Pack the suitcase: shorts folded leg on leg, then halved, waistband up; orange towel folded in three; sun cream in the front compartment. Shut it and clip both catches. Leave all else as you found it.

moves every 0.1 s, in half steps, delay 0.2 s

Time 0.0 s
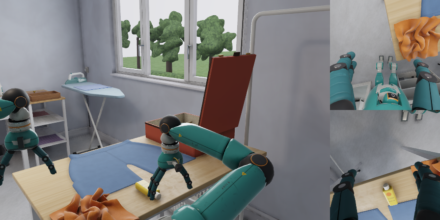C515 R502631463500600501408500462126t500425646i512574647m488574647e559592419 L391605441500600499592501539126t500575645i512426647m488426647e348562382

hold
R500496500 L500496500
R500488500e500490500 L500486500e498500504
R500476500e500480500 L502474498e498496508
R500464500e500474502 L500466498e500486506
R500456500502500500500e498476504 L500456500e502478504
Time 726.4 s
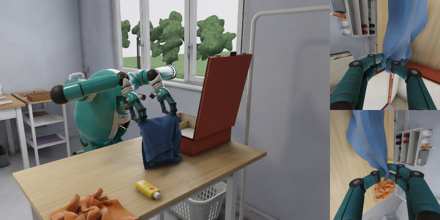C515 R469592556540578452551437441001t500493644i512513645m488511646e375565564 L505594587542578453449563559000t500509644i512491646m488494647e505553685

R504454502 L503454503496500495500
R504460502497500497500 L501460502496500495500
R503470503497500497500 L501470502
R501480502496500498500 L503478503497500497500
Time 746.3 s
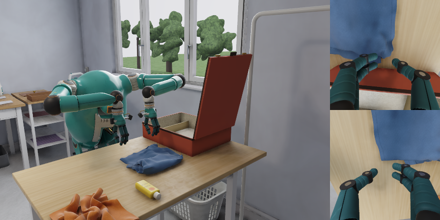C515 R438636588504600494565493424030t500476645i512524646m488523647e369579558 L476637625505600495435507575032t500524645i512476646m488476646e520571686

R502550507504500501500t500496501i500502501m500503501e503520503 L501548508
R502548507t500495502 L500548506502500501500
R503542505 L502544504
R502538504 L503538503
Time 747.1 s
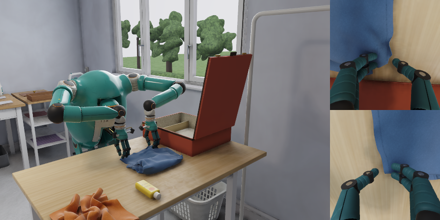C515 R439654590503600497565496424027t500477646i512522646m488521646e371588559 L476655628503600497434504575033t500525645i512475647m488475646e520580687

R502500501
hold
hold
hold
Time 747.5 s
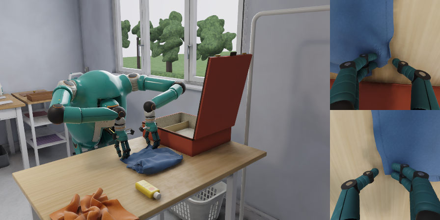C515 R439655590503600497565496424027t500477646i512522646m488521646e371588560 L476656628503600497434504575033t500525645i512475647m488475646e520580687

Rt500504500i500497500m500496500 Lt500497500i500505499m500503500
Rt500505500i500496500m500495500 Lt500496500i500505500m500504500
Rt500505500 Lt500496500i500505500m500504500
Rt500505500i500496500m500495500 Lt500496500i500504500m500504500
Rt500505500i500496500m500495500 Lt500496500i500505500m500504500
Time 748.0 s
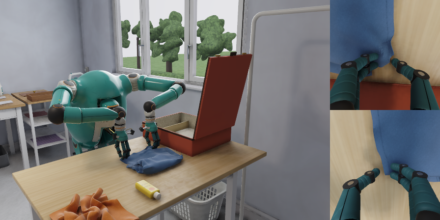C515 R439655590503600497565496424019t500481646i512519646m488517647e371588559 L476656628503600497434504575026t500522645i512478647m488478646e520580687

Rt500505500i500496500m500495500 Lt500496500i500505500m500504500
Rt500505500i500496500m500495500 L500502500t500496500i500505500m500504500
Rt500505500i500496500m500495500 L500504500t500496500i500506500m500504500
Rt500505500i500496500m500495500 Lt500496500m500504500
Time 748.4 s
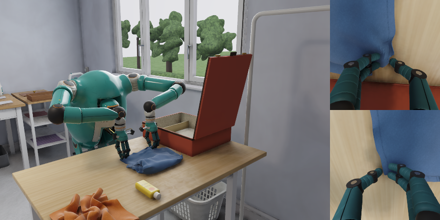C515 R439655590503600497565496424007t500488646i512514646m488511647e371588560 L476656628503600497434504575017t500517645i512483647m488483646e520580687

Rt500505500i500496500m500495500 Lt500496500i500506499m500504500
Rt500505500i500496500m500495500 L499504502t500496500i500506499m500504500
R500502500t500505500i500496500m500495500 Lt500496500m500505500
R500504500t500505500i500496500m500495500 Lt500496500i500505500m500505500
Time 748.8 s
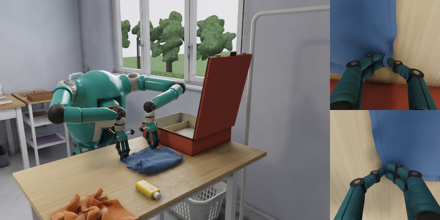C515 R439655590503600497565496424000t500493646i512510646m488506647e371588560 L476656628503600497434504575009t500513645i512487647m488487646e520580687

R500506500i500496501m500495500 L500504500t500496500i500505500m500505500
R500506500i500496500m500495499 Lt500495500i500505500m500505500
R500506500t500503499i500495500 Lt500495500i500501500m500505500
Lt500494500m500506500
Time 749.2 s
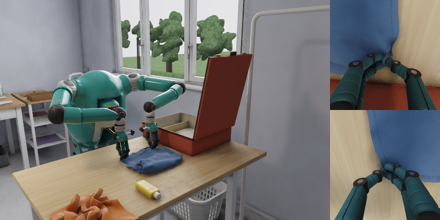C515 R439656590503600497565496424000t500496646i512506647m488504648e371589560 L476656628503600497434504575002t500509646i512489647m488492647e520580687

Rt500512494i500492496m500489495 Lt500498499m500507499
Rt500522487i500484491m500481490 Lt500493497i500506498m500506497
Rt500528481i500479488m500476486 Lt500482491i500515495m500515493
L499504502t500473484i500522490m500521488
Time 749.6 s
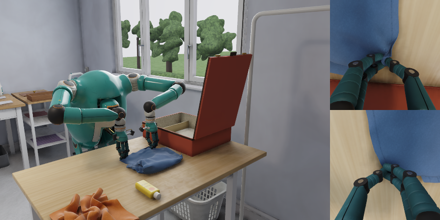C515 R439656590503600497565496424000t500500645i512502646m488501647e371589560 L476656628503600497434504575000t500508646i512489647m488494648e520580687

Rm500478487 Lt500471481i500524488m500524486
R500502500t500523484
R500502500 Lt500472482
R500504500
Ri500483490
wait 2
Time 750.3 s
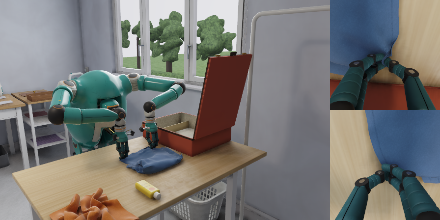C515 R439656590503600497565496424000t500503643i512500645m488497645e371589560 L476656628503600497434504575000t500506646i512490646m488494647e520580687

R500504500
hold
hold
Rm500482489
L500506500
R499504502
L500504503
hold
L500504500
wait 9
R501496498 L503496500
R504486498 L504486498
R508474497 L508474497i500522489
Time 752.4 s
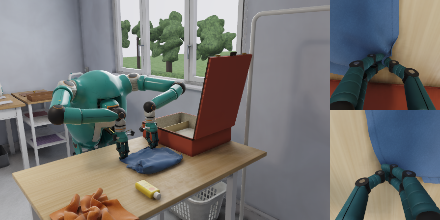C515 R439656590503600497565496424000t500503643i512500645m488497645e371589560 L476656628503600497434504575000t500506646i512491646m488494647e520580687

R511466496 L514466493
R514466493 L516466490
R516472493 L518470489
R519474490t500494502i500505502m500505501 L519474490
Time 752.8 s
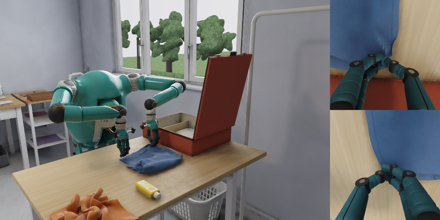C515 R441650590503600497565496424000t500503643i512500645m488497645e373585559 L478650627503600497434504575000t500506645i512491646m488494647e521576688

R522476490t500492502m500507501 L523476488
R524478487t500493502m500506501 L526476485
R527480484i500502501 L527480484
R527484484t500500499i500498499m500500499 L527484484
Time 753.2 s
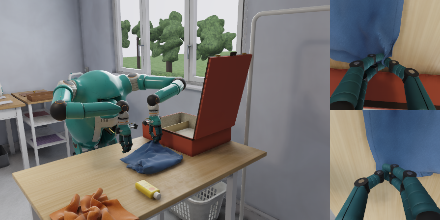C515 R446644587503600497565496424000t500500643i512502646m488500645e376583560 L484644624503600497434504575000t500506645i512491646m488494647e521573689

R524488487t500498500i500499500m500502501 L526488485
R519490490t500496501i500501501m500503502 L520490488
R514494493t500495501i500503501m500505502 L514494493
Rt500495501 L507498495
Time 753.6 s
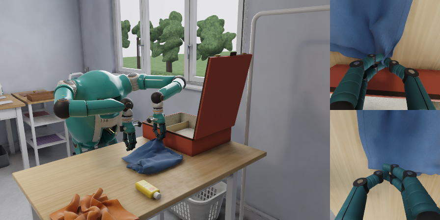C515 R451641584503600497565496424000t500500643i512501645m488500645e380581561 L489641621503600497435504575000t500506645i512491646m488494647e521572689

hold
R501502498
hold
R499502502t500495501i500504501m500506502
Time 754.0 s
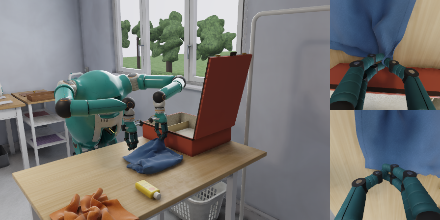C515 R452641584503600497565496424000t500499642i512501645m488499644e380581561 L490640620503600497434504575000t500506645i512491646m488494647e521572689

R492502509t500488502i500511502m500513503
R487506518t500475503i500522503m500525504
R481512526t500469503i500525503m500531504
R477516530499498502500t500476501i500522501m500525501
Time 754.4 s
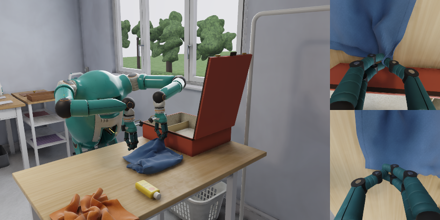C515 R452641585503600497565496424000t500496641i512505645m488502644e380582561 L490641620503600497435504575000t500506645i512491646m488494647e521572689

R480520530t500489500m500513500
R484524525i500506500
R486530520t500500501m500501500
R487532515t500501501
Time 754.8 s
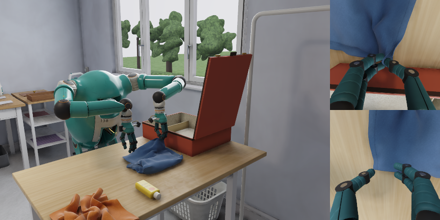C515 R447645591503600496566495425046t500467644i512530647m488531648e379584561 L490641620503600497435504575000t500506645i512491646m488494647e521572689

R491532511i500499499m500499499
R494532508t500501500
R496526505t500501500m500499499
R499518502m500499500
